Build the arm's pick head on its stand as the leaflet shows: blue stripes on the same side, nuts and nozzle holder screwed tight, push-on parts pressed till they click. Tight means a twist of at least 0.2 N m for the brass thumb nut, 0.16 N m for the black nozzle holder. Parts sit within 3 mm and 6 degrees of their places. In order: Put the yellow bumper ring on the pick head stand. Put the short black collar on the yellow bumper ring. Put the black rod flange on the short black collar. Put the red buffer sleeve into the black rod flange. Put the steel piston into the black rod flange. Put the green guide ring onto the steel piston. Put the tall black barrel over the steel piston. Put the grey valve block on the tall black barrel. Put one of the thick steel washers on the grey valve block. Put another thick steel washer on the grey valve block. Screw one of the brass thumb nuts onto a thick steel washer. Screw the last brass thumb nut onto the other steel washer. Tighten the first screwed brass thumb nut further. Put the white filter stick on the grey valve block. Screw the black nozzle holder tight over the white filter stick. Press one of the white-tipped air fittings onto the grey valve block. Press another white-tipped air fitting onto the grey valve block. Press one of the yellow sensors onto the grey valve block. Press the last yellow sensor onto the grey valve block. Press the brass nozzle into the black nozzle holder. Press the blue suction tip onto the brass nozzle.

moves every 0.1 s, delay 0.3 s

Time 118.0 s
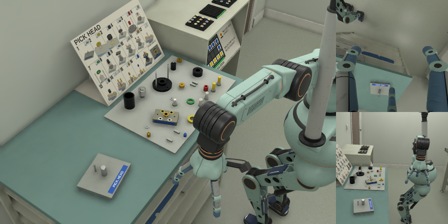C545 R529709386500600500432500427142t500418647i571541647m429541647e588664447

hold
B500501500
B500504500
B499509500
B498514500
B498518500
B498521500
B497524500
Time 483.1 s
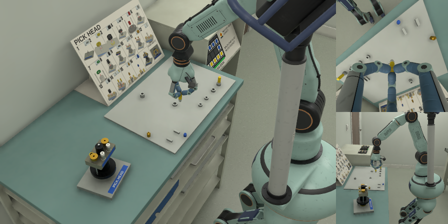C545 R510727498501600501401501516007t500489632i511506632m490506632e575612472

R464487463499508500500
R463487463499508500500
R463487463499508501500
R463486463500508501500
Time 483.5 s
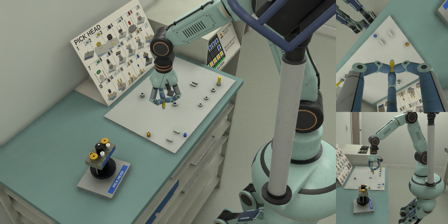C545 R496722484500600501404500526007t500489632i511506632m490506632e571613469

R464486463500508500500
R464486462499508500500
R463486462499508501500
R464487464500508501500
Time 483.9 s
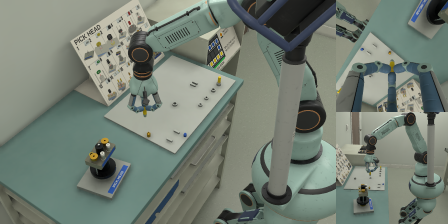C545 R481716467500600501407500538007t500489632i511506632m490506632e562616465

R464487463500508501500
R464487463499508501500
R464487463499508501500
R466490465500508500500
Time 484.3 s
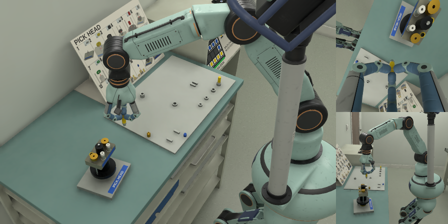C545 R463709448500600501414500551007t500489632i511506632m490506632e548626456

R468496467500509500500
R473507473500507501500
R481521481
R489526489
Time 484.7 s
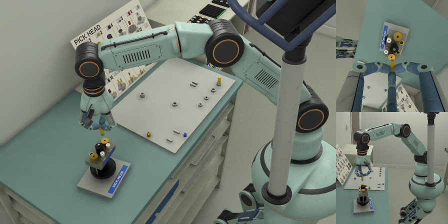C545 R448705433500600501421500561007t500489632i510506632m490506632e534640447

R495520496
R498513499
R500508500
R500504500
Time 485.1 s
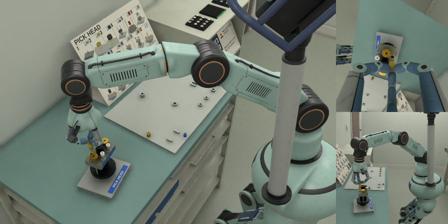C545 R443713427500600501423499563007t500489632i511506632m490506632e529648444

hold
hold
hold
hold
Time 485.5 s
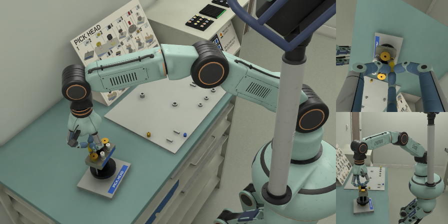C545 R443716427499600501423499563007t500489632i511506632m490506632e529648444

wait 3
R501502500500501501500
R501504500
R500503500
R499503500
R500505500
R501507500
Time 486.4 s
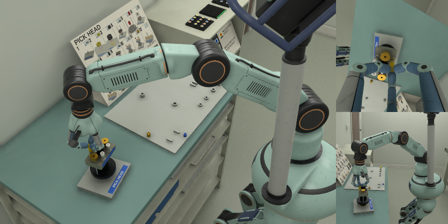C545 R443717427498600501423499564007t500489632i511506632m490506632e529648444

R500507500
R500507500
R500508500
R500511500
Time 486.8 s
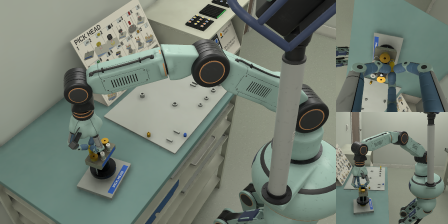C545 R443719427498600501423498564007t500489632i511506632m490506632e529648444

R500512500t500511493i484490486m516489486
R500512500t500511492i484490487m516490486
R500512500
hold
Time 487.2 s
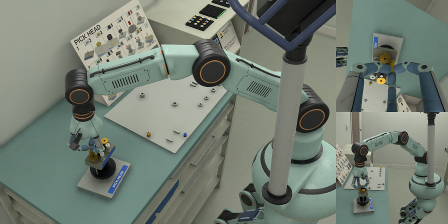C545 R443720427498600500423498564008t500489631i511507632m490506632e529648444

R500508500
R500504500
R500501500
R500499500
R500498500
R500497500
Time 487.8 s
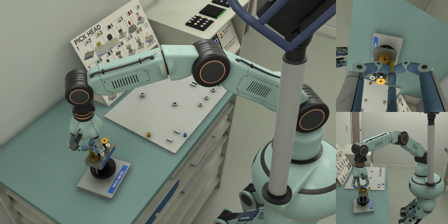C545 R443720427498600500423498564008t500489631i511506631m490506632e529648444

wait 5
Rt500506496i491495494m509495494
Rt500500499i499500500m501500500
Rt500498500i502501500m498501500
Rt500496500i503502500m497502500
Rm497502500
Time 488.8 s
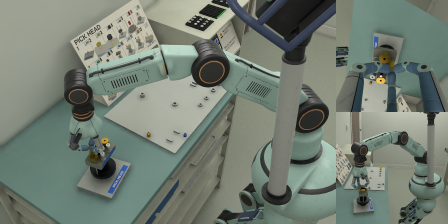C545 R443719427498600501423498564007t500488632i510506633m490505633e529648444

Ri502501500m497502500
hold
Rt500500501
hold
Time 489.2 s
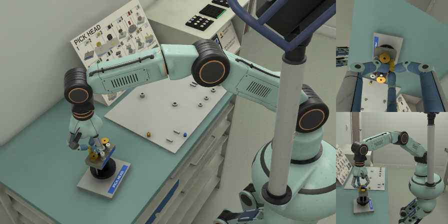C545 R443719427498600500423498564014t500484632i513507633m487507633e529648444

hold
R500492500t500497500i503502500m497502500
R502485502
R510483510500502500500m498501500
R519486520500503500500t500499500
R529495530500505500500
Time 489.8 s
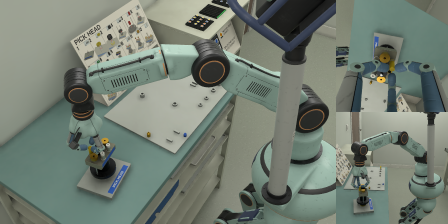C545 R443717427498600500423498564017t500484633i514508632m485508633e529648444

R535505537500506500500
R537509539500506500500
R537510539500506499500
R536510538500506499500
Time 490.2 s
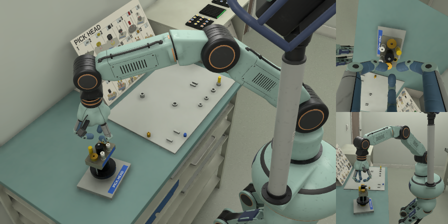C545 R450712435498600501426498567022t500481633i516509632m484509633e537636449

R536510539500507499500
R537510539500507499500
R537510539500506500500
R537510539500506500500
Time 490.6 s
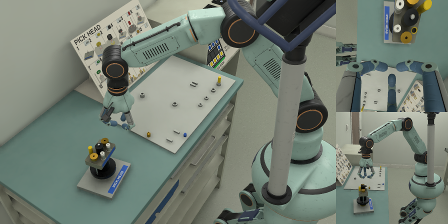C545 R466717452498600500433498574022t500481633i516509632m484509633e550624459

R536510539501506499500
R536511539501506499500
R537511539500506499500
R536509538500506499500
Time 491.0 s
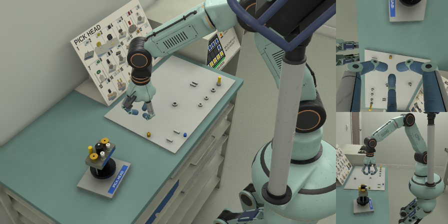C545 R482721470498600500440499580022t500481633i516509632m484509633e561617465

R537510539501507499500
R537510539501507499500
R537510539500506500500
R536510539500506500500
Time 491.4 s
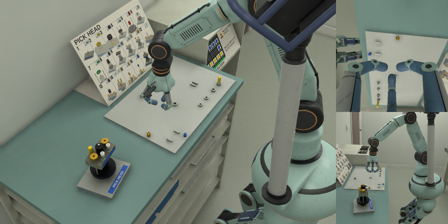C545 R498726487499600500448499585022t500481633i516509632m484509633e569613470

R535510538501506499500
R536510539501506499500
R537510539501506499500
R536510539501507499500
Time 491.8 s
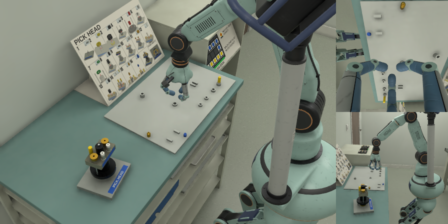C545 R516731506498600500457500590022t500481633i516509632m484509633e577612475

R536511539500507499500
R536510539501506499500
R535510539501506499500
R536510539501506499500
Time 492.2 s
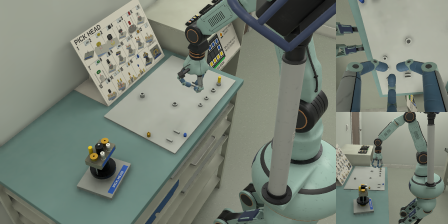C545 R530735521499600500465500594022t500481633i516509632m484509633e579612479

R535510539501506499500
R531509534501505500500
R525507528501504500500
R518507519500503499500
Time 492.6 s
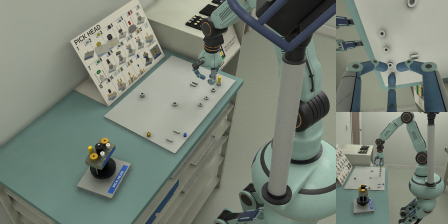C545 R548740541500600500475500597022t500481633i516509632m484509633e581615490

R510507511500502499500
R504506505
R501505502
hold
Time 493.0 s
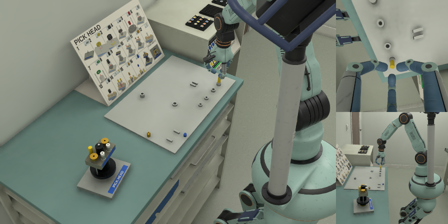C545 R557743551500600499481500598022t500481633i516509632m484509633e583618496

hold
hold
hold
hold
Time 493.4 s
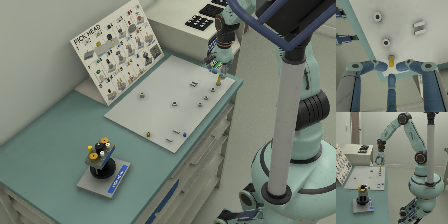C545 R558745552500600500481500598022t500481633i516509632m484509633e582618497

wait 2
R500504499
R500509499
R500510500
R500508501
R500505500
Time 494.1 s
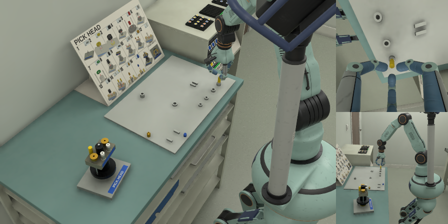C545 R558746552500600500481500598022t500481633i516509632m484509633e582619498

R500503500
R500502500
hold
hold
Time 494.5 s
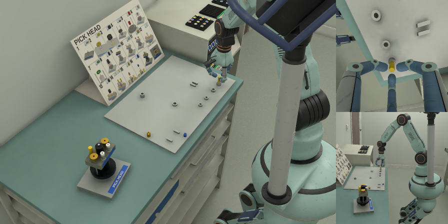C545 R558749552500600500481500598022t500481633i516509632m484509633e581620499

hold
Rt500505500i496498500m505498500
hold
Rt500505500i496497500m505497500
Rt500504500i496497500m505497500
Rt500504500i496497500m504497500
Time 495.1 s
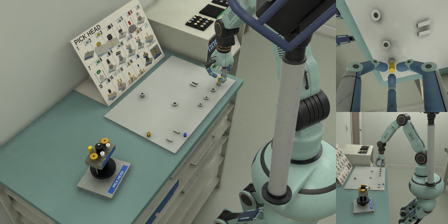C545 R558749552500600500481500598017t500484633i515509633m486509633e581620499

Rt500499500i495498500m500500499
Rt500502498i496498497m504497496
Rt500508494i490495491m511493491
Ri491495492m511494492
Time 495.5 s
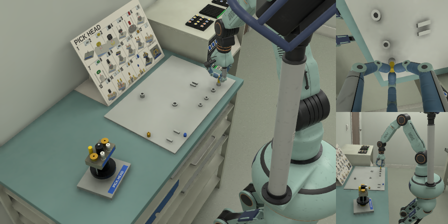C545 R558749552500600500481500598009t500488633i511506633m490506634e581620499

Rt500505497i495497496m508496496
R500496500t500506496i494496495m508495494
R500489500m509495494
R494484494500502500500i492496494
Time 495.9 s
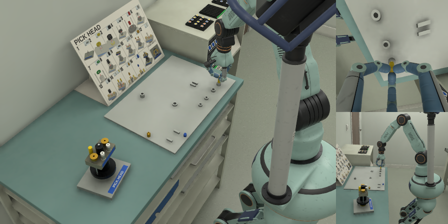C545 R558749552500600500481500598007t500488632i510506632m490506632e581620499

R485482483500503500500t500507495i492495493m509494493
R475483474500504500500
R467485467500506500500t500508495i490494493m510493492
R464488463500507500500t500509494i490494492m511493491
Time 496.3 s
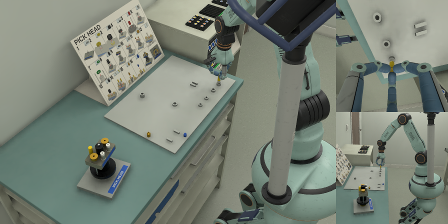C545 R557745551500600500483500598007t500488632i510505632m490506632e582618496

R464489463500507500500i489494491m512492491
R464489463499507500500i488493490m512492490
R465488463499506501500t500510493m513491489
R463488462499506501500i487492489
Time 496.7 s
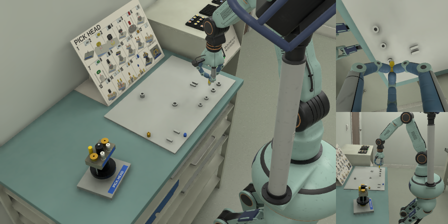C545 R544738538500600501491499600007t500488632i510505632m490506632e580614486

R464489463499507500500t500511492m514491488
R464488464499507500500i486492488m515490487
R463488463499507501500t500512491i485491487
R464488463499506501500m516489486
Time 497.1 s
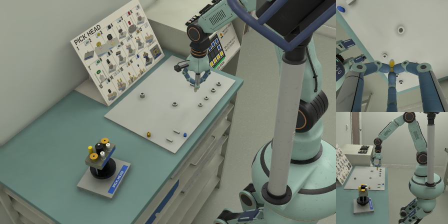C545 R526733519501600501502499600007t500488632i510505632m490506633e578612478

R464488463499506501500
R463488464499507501500
R463489463500507500500
R464489463500507500500
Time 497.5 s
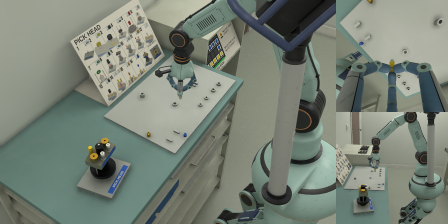C545 R513728505500600501511499599007t500488632i510505632m490506633e575612474

R464488463499507501500i486492488m514490487
R463488463499506501500i485491487m515489486
R463488463499506500500i486492488m514490487
R463488462499507500500i485491487m515489486
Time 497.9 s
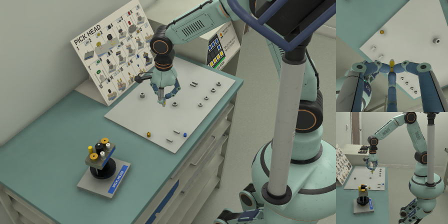C545 R497723488500600501521498598007t500488632i510505632m490506633e569614470

R463488463500507501500t500511492i487492489m513490488
R464488463500506501500t500510493i488493490m512491489
R463489463499506500500t500509493i489494491m511491490
R463489463499507500500t500510493i488493490m512490489
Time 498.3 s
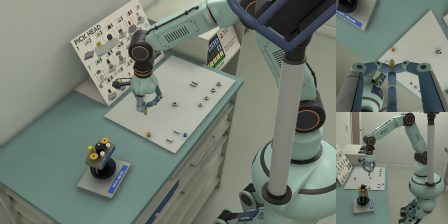C545 R481717472501600501531499595007t500488632i510505632m490506633e560618466

R463489463500507501500t500512491i486492488m514490487
R464488463500507501500t500513490i485491486m516489485
R465489464499508501500
R469497469499507501500
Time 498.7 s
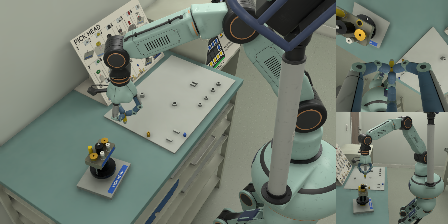C545 R465712455501600501541499591007t500488632i510505632m490506633e549625459

R476509476
R484516484500501500500
R493516493
R498512499t500511492i487492489m513489488
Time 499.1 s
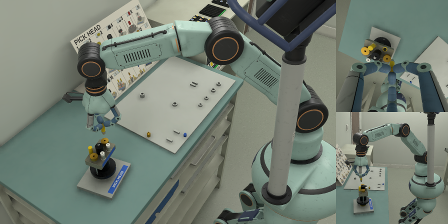C545 R450709440500600501550500586007t500488632i510505632m490506633e537637451

R500507501t500509493i489493491m510491490
R500504500
hold
hold
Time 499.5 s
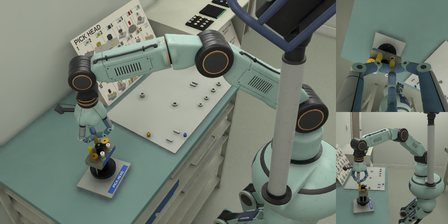C545 R446715435500600501551499586007t500488632i510505632m490506633e532643448

hold
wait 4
R500501501498500500500
R500502501497500500500
R500503501
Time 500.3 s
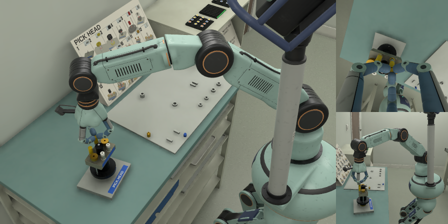C545 R446716435500600501551500586007t500488632i510505632m490506633e532643448

R501504501
R501505500
R500506500
R500507500
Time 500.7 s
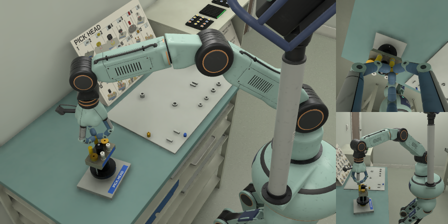C545 R446717435500600498551502586007t500488632i510505632m490506633e532643449

R500507500
R500508500t500510493m511490490
R500511500t500512492i488492490m512489489
R500512500t500513491i486491488m514489487
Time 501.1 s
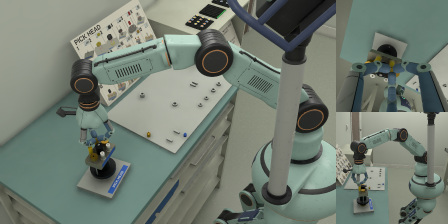C545 R446719436500600498551502586007t500488632i510505632m490506632e532643449

R500512499i484492487m517491486
R500512499
R500511499t500513492
R500508499
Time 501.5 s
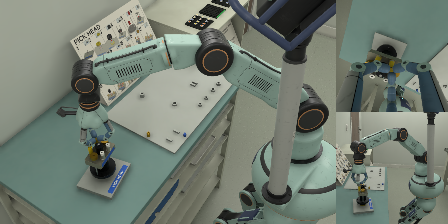C545 R446720436499600498551503586008t500488631i510505631m490506632e532643450

R500504499
R500501500
R500499500
R500498500
R500497500t500511492i486492488m515491487
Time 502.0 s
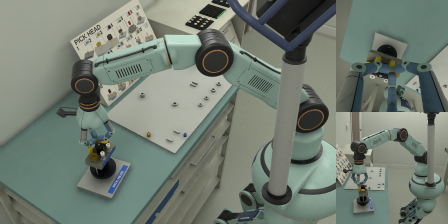C545 R446719435500600498551502586008t500488632i510506632m490506632e532643449

Rt500509493i488493490m513492489
Rt500510492i486492488m515491487
Rt500512491i485491486m516490485
Ri484491486m517490485
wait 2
Rt500507495i491495493m509494493
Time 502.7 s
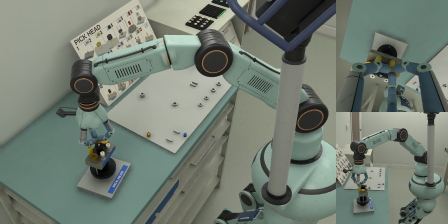C545 R446719435500600498551502586007t500488632i510506632m490506633e532643449

Rt500500499i499500500m501500500
Rt500498500i502501500m498501500
Rt500496500i504502500m497502500
Rm496502500
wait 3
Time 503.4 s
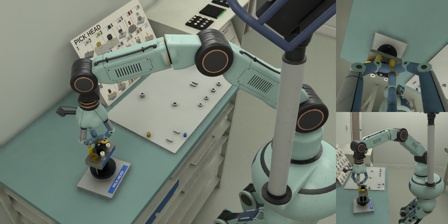C545 R446718436500600498551502586012t500485632i512507632m488507633e532643449

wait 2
R500493500t500496500i503502500m497502500
R501486501
R505485505500497500500
R510489510500493500500
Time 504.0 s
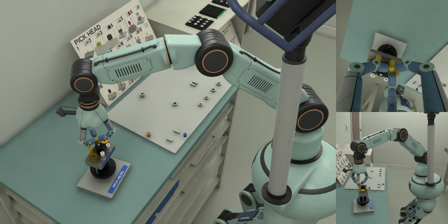C545 R446718436500600498551502586016t500484632i514508633m486508633e532643449

R514499514500487500500
R517508516500481500500
R519515519500478500500
R521517522500477501500
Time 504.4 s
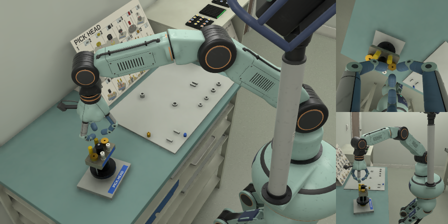C545 R449713439500600498545502589023t500480632i517509633m483510633e536638452

R522518522500477501500
R522518522501478500500
R521518522501478500500
R521518522500478500500
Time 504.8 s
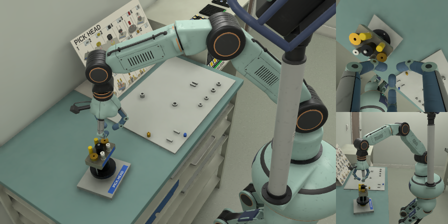C545 R457719447500600498513502599023t500480632i517509633m483510633e542631457

R522518522500478500500
R521517522501478500500
R521517522501478500500
R521517521501478500500
